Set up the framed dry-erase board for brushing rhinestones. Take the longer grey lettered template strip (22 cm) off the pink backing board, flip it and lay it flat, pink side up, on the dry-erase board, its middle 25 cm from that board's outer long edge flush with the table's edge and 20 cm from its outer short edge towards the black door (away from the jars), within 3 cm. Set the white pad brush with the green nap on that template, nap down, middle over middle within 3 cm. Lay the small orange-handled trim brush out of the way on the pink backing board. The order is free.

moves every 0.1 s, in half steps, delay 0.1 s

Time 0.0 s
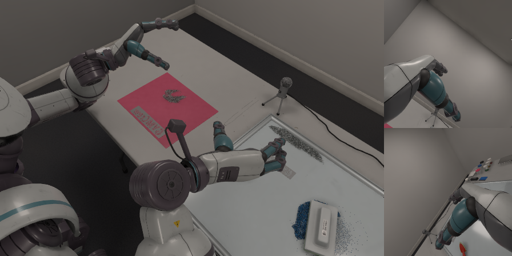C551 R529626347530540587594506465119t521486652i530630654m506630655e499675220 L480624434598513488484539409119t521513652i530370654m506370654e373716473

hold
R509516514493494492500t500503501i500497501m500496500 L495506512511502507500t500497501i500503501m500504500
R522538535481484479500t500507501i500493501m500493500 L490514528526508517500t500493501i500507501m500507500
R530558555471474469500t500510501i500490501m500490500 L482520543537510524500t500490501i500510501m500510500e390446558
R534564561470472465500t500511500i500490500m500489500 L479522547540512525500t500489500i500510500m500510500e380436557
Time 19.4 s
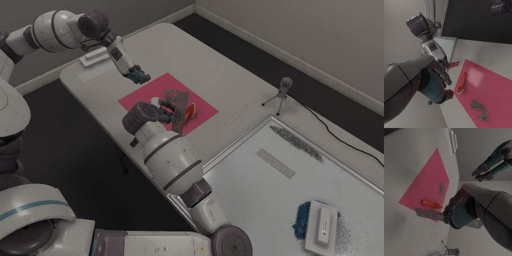C551 R482703431566568530458500591000t521547653i530562654m506564654e520700307 L450683466551580531460490591012t522458652i530426654m506426654e308667491

R559502469532518536500 L584532429503528495500t501491497i500506498m500503499e602530511
R558500465532518536500 L582530430504528492500t500500501i500500501m500499500e600530506
R561506460532518536500 L584532429504528492500t500497500i500502500m500501500e601532501
R564508458532520536500 L586532428504528492500t499505502i500496501m500498501e602532497
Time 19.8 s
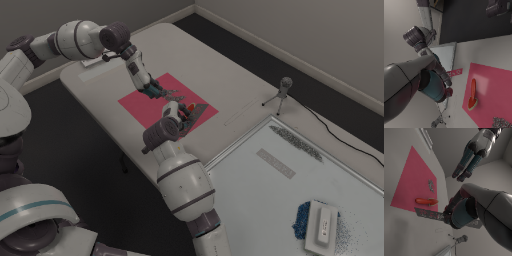C551 R494703424550577540476468592000t521547653i530562654m506564654e516707279 L470690449560577521481488597008t522456653i529427654m506427654e333674494

R566514452532522536500 L584534429503528495500i500498500e603532492
R567516447532524534500 L583532431502528493500e603532486
R568520438531524532500t504522492 L583530431502528493500e600528483
R570524431531526530500 L581530432504526492500e598526479
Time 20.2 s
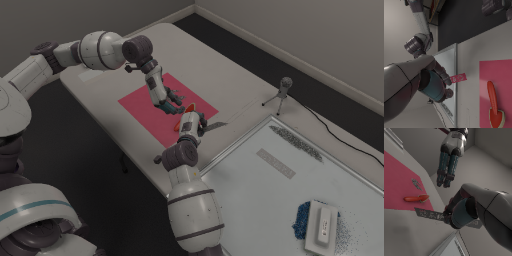C551 R507706414537578550501446584000t521547653i530562654m506564654e508710256 L487697435566574510500487599012t521458653i530426654m506426654e355681491

R569528426527528527500e445506394 L576528436504524494500e593522477
R562532426524528524500e444504404 L568526443503522495500e584520475
R558532425521526521500e442510416 L563522448503522495500e576518474
R558532425519526519500 L560522451503520495500e573518472
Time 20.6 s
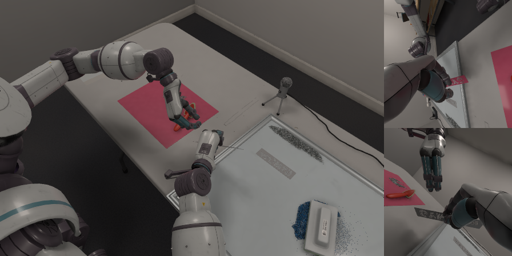C551 R518710401533576556524435573000t521547653i531562654m506564654e500710241 L500702424569572501514485598012t521458653i530426654m506426654e369684488

R558532425519526519500 L562522451503520495500e572516469
R560534424519526519500 L564524450503520495500e573514466
R563536421519528521500 L566526445503522495500e576514461
R566538416520530523500 L568528443503522495500e580514455
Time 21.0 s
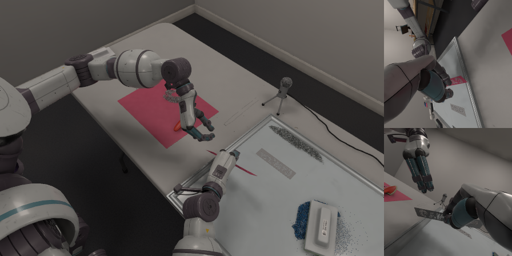C551 R532717384532572562547432556000t521547653i531562654m506564654e483716224 L515707412571570490530482594012t521458653i530426654m506426654e388688479

R571540408522534524500 L575526438503524495500e586512447
R574542403522534524500 L579528437504524494500e591510442
R554534426516526518500 L558520452503518495500e566506456
R526518464 L527510479
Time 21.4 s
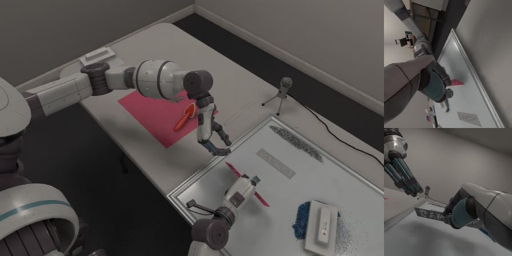C551 R545724367533568565567434534000t521547653i531562654m506564654e467725218 L530712400571568480544480587012t521458653i530426654m506426654e404690469

hold
R499500503 L497498503
R499502503500502500500
R502502499
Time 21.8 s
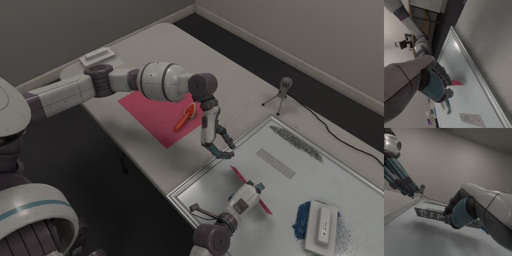C551 R546724366534568565568434533000t521547653i531562654m506564654e465727218 L530712399571567480545479587012t521458653i530426654m506426654e405690468

R500500500 L500500500
Rt505522492i498485494
hold
R500500500 L498500501
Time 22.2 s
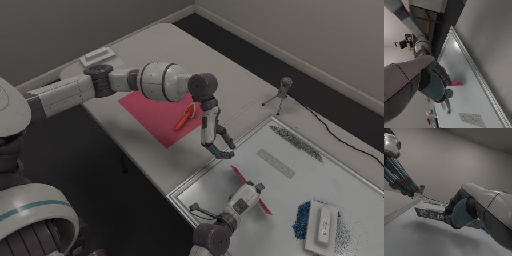C551 R546724366534568565568434532000t521547653i528562654m506564654e465727218 L530712399571567480544479587012t521458653i530426654m506426654e405690468

R501498502
hold
L500498500
hold
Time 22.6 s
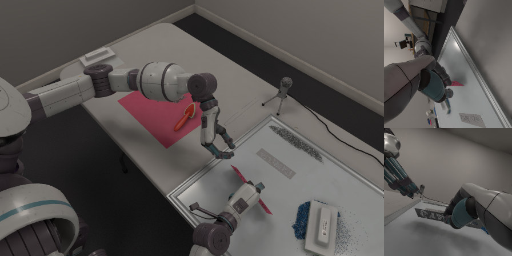C551 R546724367534568565568434532000t521547653i528562654m506563654e466727218 L530712399571567480544479587012t521458653i530426654m506426654e405690469

hold
R499518503508504504500 L527520479
R497536505515506508500 L551538456
R499546503519506508500 L553546443
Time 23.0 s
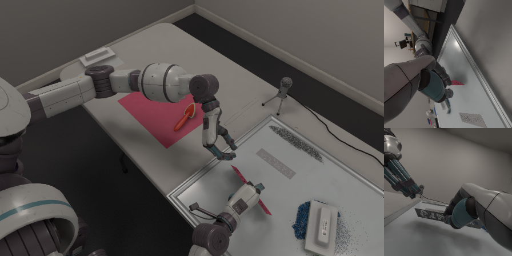C551 R545727367534566567571435528000t521547653i528562654m506563654e461733221 L534715395571567479545480587012t521458653i530426654m506426654e409692464

R500536500516506505500 L535536453e532510469
R497524499 L512528473e512508486
R498522501503502501500t504517494i501490496m501495498 L503524491
R505516503t502506498i500497499m500497499 L503526501
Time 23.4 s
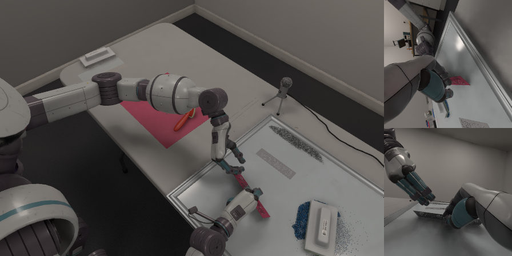C551 R545731367535561571572434521000t520547653i528560654m506566655e453742225 L539721389571567480544479587012t521458653i530426654m506426654e413694460

R508512504t501500500i500501500m500499500 L503526501
R510506505 L500522500
R509504503t500501500i499502501m500500499 L500518500
R509504503t500500499i499502500m500500499 L502516499
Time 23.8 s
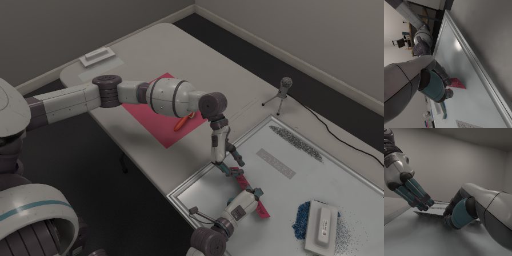C551 R546731367534561571573434521000t521545653i528562654m506566655e454742225 L539726389571567480544479587012t521458653i530426654m506426654e413696459

R509502503t500498500i499504500m500502500 L503516501
R508500504t500493500i500511501m500508500 L500516500
R507498502t500489500i501516501m500513499 L500516500
R507498502t501485499i502514500m500515499 L502516499i501499501
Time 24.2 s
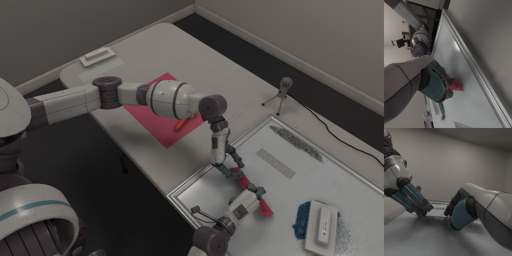C551 R547731368534561571573435521008t521542653i527569655m506572655e455741226 L539728389571567480544480587012t521458653i529426654m506426654e412698459

R507498502t501481499i502512499m500516499 L502514499
R504498501t500477500i501511500m500513500 L500512500
R504498501t500475500i501511500m501514500 L501512502
R505500503t499472500i500511500m500508501 L503516501
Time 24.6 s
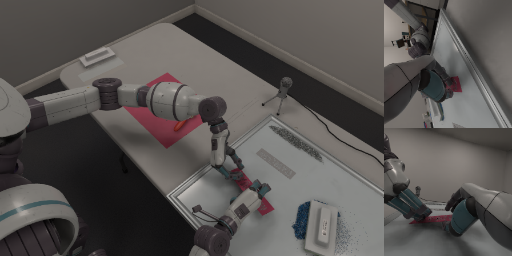C551 R548729368535561571573434521043t523527651i530588655m506593654e456741226 L539730389571567479544480587012t521458653i530427655m506426654e412699459

R507502502t498469499i500511500m500506501 L503516503
R506504498t498471499i500508500 L505516503i501497501
R506508494t498472499 L506516504
R507510489 L505516503i501496501
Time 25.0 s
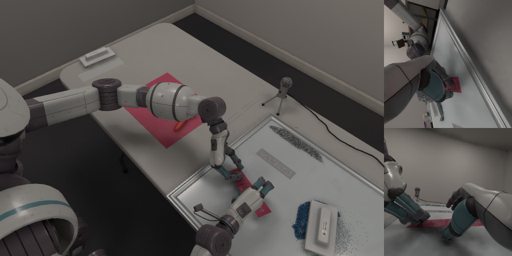C551 R549727368534561571573434521063t525515651i530598655m506599655e458740226 L538731389571567479545480587011t521458653i530428654m506426654e412700459

R508510485t494478499 Li501495501
R510508484t491480499
R509508482t489482498 L505516503i501494502
R511508482t487485497 L505518503i501494502
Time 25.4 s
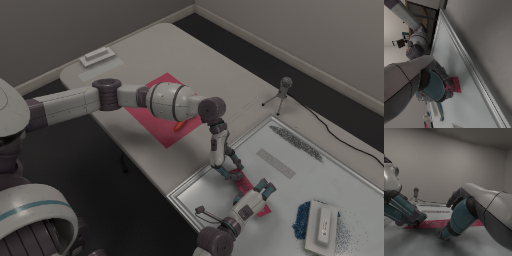C551 R551726365534561572573435520070t530509653i530599655m506599655e458738224 L539731389571567479544480587011t521458653i530428654m506426654e412700458

R512508479t485488497 Li501493502e501496502
R512508477t484491497
R511510475t483493497 Li502492502
R509510474t481494497 Li502493502
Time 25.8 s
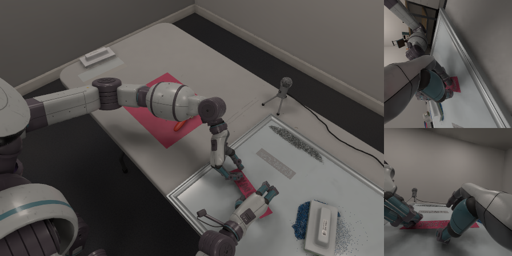C551 R552726362534561572574435520072t527507651i530599655m506599655e457736221 L539731389572567479544480587012t521458653i529426654m506426654e412699459

R509510474t481494498
R509508474t481494498 Li502494502
R510510474t483494498
R510512474 Li500498501
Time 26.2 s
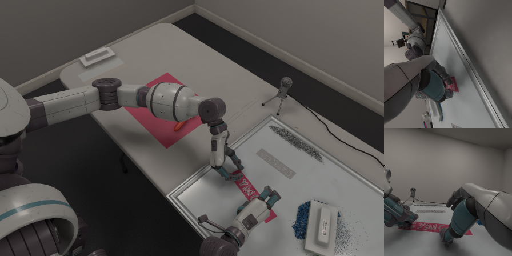C551 R553726358534561572573435520068t518510650i530599655m506599655e456734218 L539732389571567479544480587014t521458653i530423655m506426654e412699459

R509512476t491491498
R508512485t493490498 Li500498501
Rt495489499 Li501499501
Rt497489499
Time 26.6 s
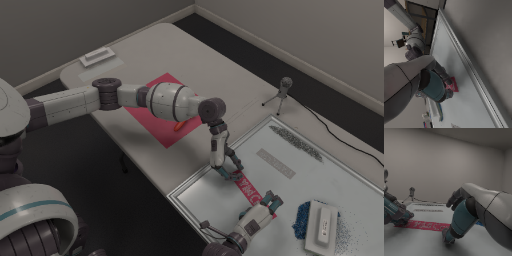C551 R554726354534561572573435521067t515512649i530599655m506599655e456730214 L539732389571567479544480587013t521458653i530424655m506426654e412699459

Rt498489499 Li501499500
Rt499489499 Li500499500
Rt499489500
Rt500489500
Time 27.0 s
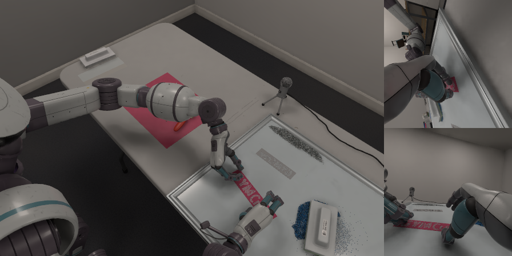C551 R554726354534561571573435521067t517511649i530599655m506599655e456729214 L539732389571567479544480587013t521458653i530424655m506426654e412699459

Rt500489500 Li501500500
Rt501489500
Rt502489500
R501510502
Rt501489500
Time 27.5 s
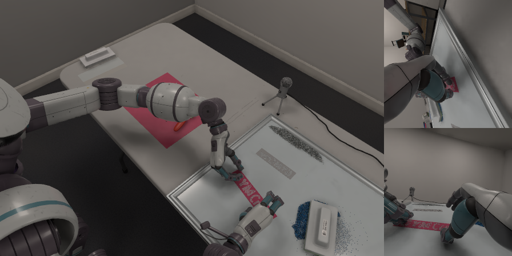C551 R554726354534562571573435521068t519511650i530599655m506599655e456729214 L539732389571567479544480587013t521458653i530425655m506426654e412699459

Rt501489500 Li500501500
Li500501499
hold
hold
Rt499490499
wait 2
Li500501501
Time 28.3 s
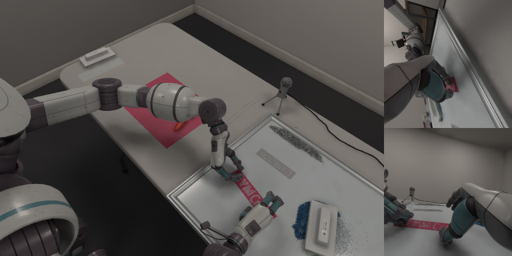C551 R554726354534561571573435521069t522510650i530599655m506599655e456729214 L539732389571567479544480587013t521458653i530425654m506426654e412699459

Rt498491500
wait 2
R502506499500502500500t498489500i500503500m500503500 L503502503
R499492484501510504500t499496502 L501482504t500503500i501497500m500497500
R500474468502518508500t499500503i500503500m500503500 L492458507t500501500i501498500m500499500
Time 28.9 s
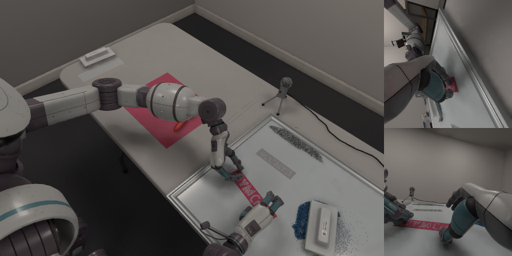C551 R554726353534562571573435521071t522509651i530600655m506600655e455730214 L539732389571567479544480587012t521458653i530426655m506426654e412699459

R516458457502526514500t499501502 L454438515t500504500i500495500m500496500
R540446454504532520500t500503501e513508515 L416438527t500507500i500493500m500493500e437478560
R566448458505536523500t500504500e541500525 L392444537t500510500i500491500m500490500e414482572
R585454464507536527500t500501500 L385450541t500511500i500490500m500489500e404484568
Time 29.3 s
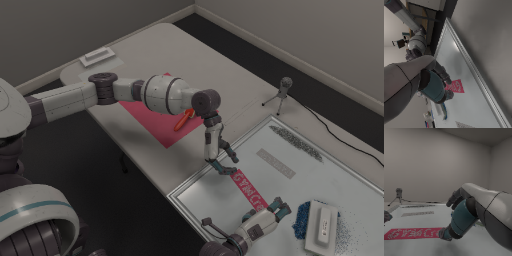C551 R559718345540564566583444504073t521509653i530602655m506602655e456732216 L528721393571567480544479587025t521464653i530419655m506419654e401695469

R596460465505536530500t500506500i500496500m500498500 L382452540t500511500i500489500m500489500e401486563
R602464463505536530500t500502500i500501500m500500499 L381452540e401484557
R605478462505532530500t500503500i500499500m500499500 L380450538e399484553
R611492465503528530500i500502500m500501500 L388454538e403482546
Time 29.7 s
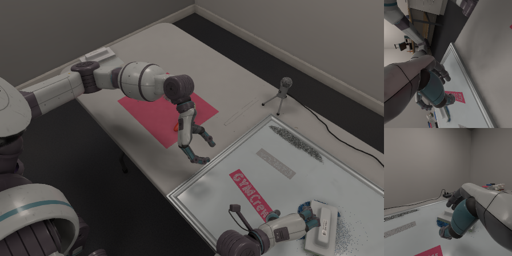C551 R579711337541569560591463481068t521513653i530601655m506602654e471728223 L504710400572567481544479587049t521476653i530407655m506407654e381691481

R615506465503526528500 L428472525
R609508467504524526500 L471488509
R572510477502514518500
R530504490500506506500 L504500499
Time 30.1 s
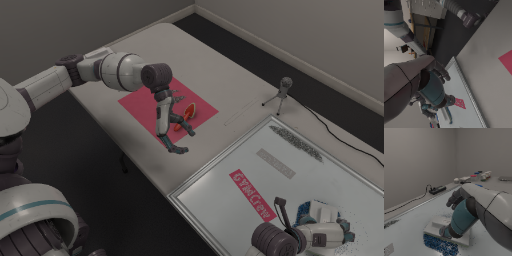C551 R598712331537574556592480467068t521514653i530602655m506602654e482723229 L491705404572567480544479587050t521477653i530407655m506407654e372690485

hold
hold
L500502500
hold
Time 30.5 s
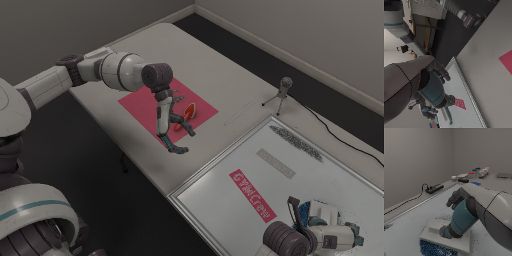C551 R601712330536575555592483464068t521514653i530602655m506602654e485721230 L491705404571567480544479587050t521477653i530407655m506407654e373690485

hold
R502502499 L500502500
hold
R504504499
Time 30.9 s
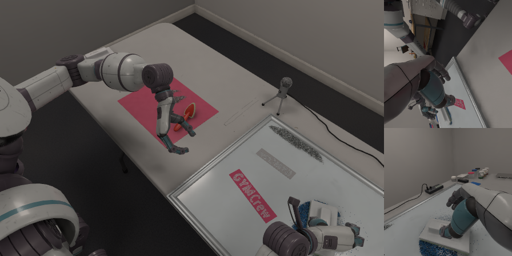C551 R602712330536575555592482464068t521514653i530602655m506602654e485722231 L491706404571567480544479587050t521477653i530407655m506407654e373690485

hold
hold
R498504501 L500500500
R501528510t500504500i500496500m500496500
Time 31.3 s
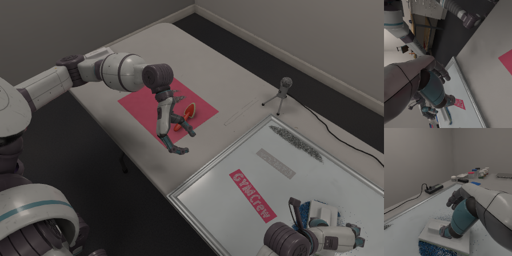C551 R602713330536575555592482464068t521514653i530602655m506602654e485722231 L492706404571567480544479587050t521477653i530407655m506407654e373690485

R504554518500502500500t500502500i500498500m500499500
R505566523t500508500i500495500m500498500e490530520
R505564522t500502500i500498500m500498500
R504550513t500503500i500497500m500498500
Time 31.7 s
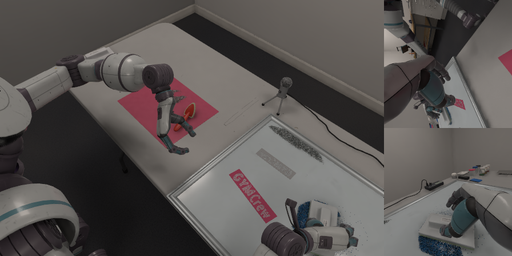C551 R603723333536575555591483463060t522519653i530598655m506600654e483726233 L492706404571567480544479587050t521477653i530407655m506407654e373690485

R501538508t500508499i500494499m500496499
R501520504t499502500i500497500m500498500
Rt497503500i500495500m500495500
R504514501t496502501i500496501
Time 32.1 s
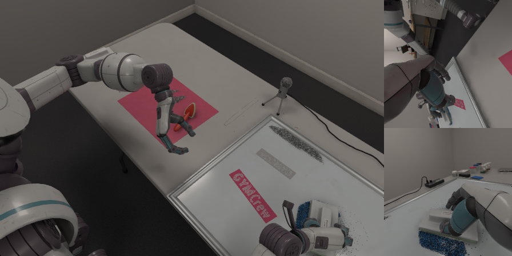C551 R603727335536575556591483463050t525524653i530593654m506596654e482729236 L491706404571567480544479587050t521477653i530407655m506407654e373690485

Ri500496500m500495500
Rt496503500i500495500m500496500
Rt496504500i500494500m500496500
Rm500495500
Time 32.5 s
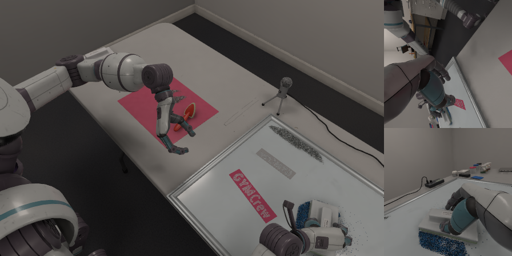C551 R603727335536575556591483463042t526527654i530587655m506592654e482729236 L491706404571567480544479587050t521477653i530407655m506407654e373690485

Rt496504500i500495500
Rt496504500i500494500
Rt496505500i500497500m499495500
Rt496505499i500500499
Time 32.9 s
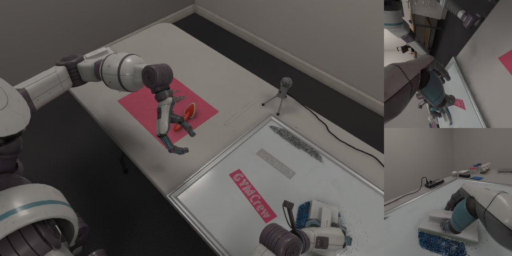C551 R603727334537575555591482463036t525531654i530583655m507590654e482729236 L491706404571567480544479587050t521477653i530407655m506407654e373690485

Rt496500499i500500499m499495500
hold
Ri501500500m500495500
Rm500495500
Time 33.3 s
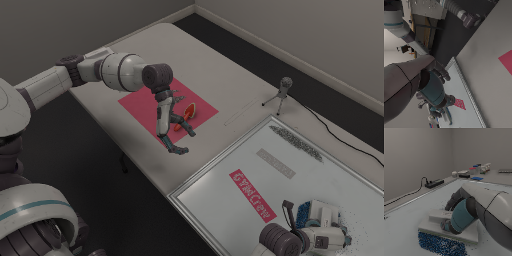C551 R603727335538575555591481463036t525530653i530584654m506589655e481729236 L491706404571567480544479587050t521477653i530407655m506407654e373690485

Rt497499500m499495500
Ri499500500m499494500
hold
hold
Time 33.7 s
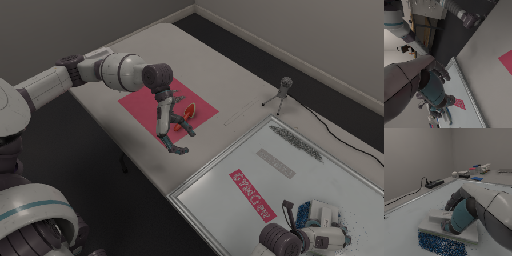C551 R603727334538575555591481463036t524530653i530584654m506588655e481729236 L491706404571567480544479587050t521477653i530407655m506407654e373690485

Rm499493499
hold
hold
hold
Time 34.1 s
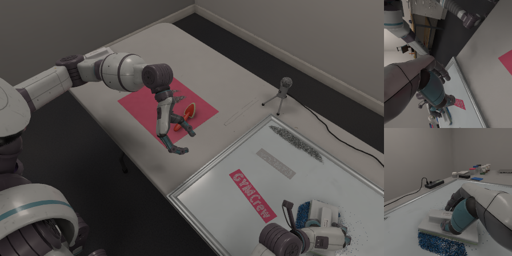C551 R603727334538575555591481463035t524530653i529584654m506587655e481729236 L491706404571567480544479587050t521477653i530407655m506407654e373690485

hold
Rm500494499
hold
hold
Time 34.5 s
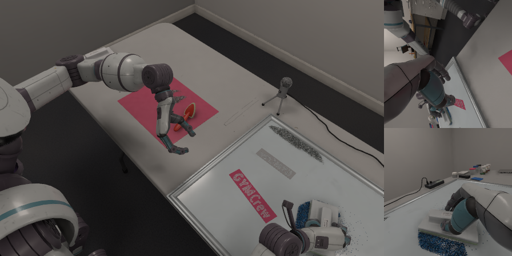C551 R603727334538575555591481463035t524530653i529584654m507585655e481729236 L491706404571567480544479587050t521477653i530407655m506407654e373690485

Rm499494500
Rt498504499i500498499m499498499
Rt498510498i500494499m499496499
Rt499516497i500490498m499494498
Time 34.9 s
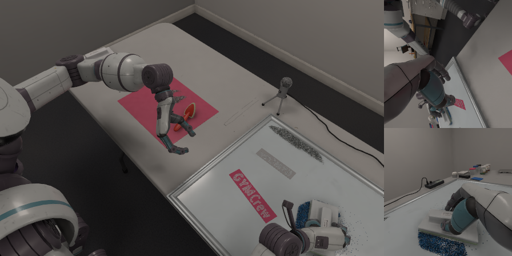C551 R603727335538575555591481463033t524531653i529583654m507585655e481729236 L491706404571567480544479587050t521477653i530407655m506407654e373690485

R500514500t499515497
R500502500m499492498
R502486499i500490497
R502460499t500515496i500488497m500495499
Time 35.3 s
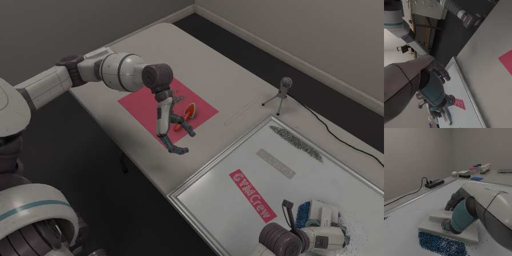C551 R603727335537575555591482463029t523533653i529583654m506582654e482729236 L492706404571567480544479587050t521477653i530407655m506407654e373690485

R502436499t501513497i500490498m500497500e525468494
R500446500t501515497i500489498
Rt501515496i500489497
R500500500m500496499
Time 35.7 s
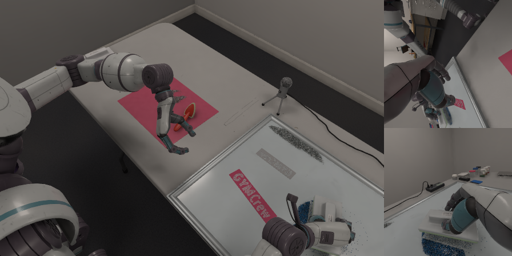C551 R603718335537575555591482463029t522532653i529582655m506582654e485725235 L491706404571567480544479587050t521477653i530407655m506407654e373690485

Rt502516496
hold
hold
R498498501
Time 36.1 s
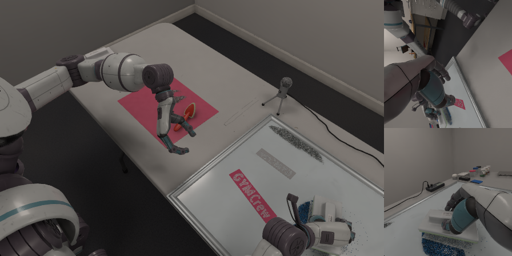C551 R603718335536575555591482463029t522532653i529582654m506581654e485725235 L492706404571567480544479587050t521477653i530407655m506407654e373690485

R498498501
R498498501
R498498501
hold
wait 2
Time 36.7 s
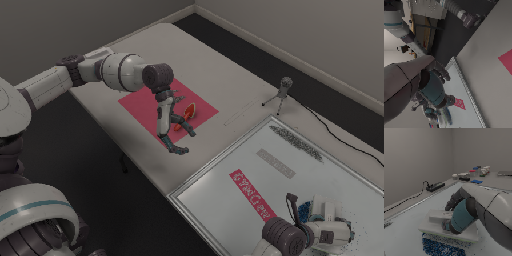C551 R603718335536575555591482463029t522532653i529582654m506581654e485725235 L492706404571567480544479587050t521477653i530407655m506407654e373690485

R460498525500492500500t503516496m500497499
R418496551500484500500
R391496566500480500500e479510486
R391494566500480500500e483506487
